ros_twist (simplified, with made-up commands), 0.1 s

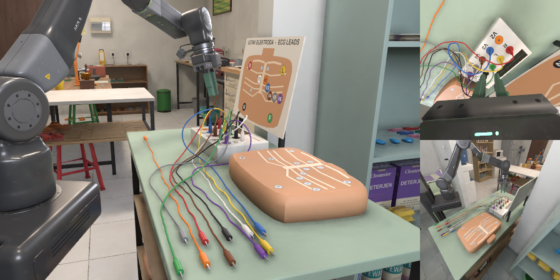R 579 -348 192, -8 -23 -97, 95 -33 0, 18. Camera -551 -450 342, 96 9 -26, 10 -100 0

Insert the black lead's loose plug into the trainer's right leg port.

twist: {linear: {x: -0.255, y: -0.026, z: 0.024}, angular: {x: 0.59, y: -0.09, z: 1.03}}
gripper: {position: 0.014}
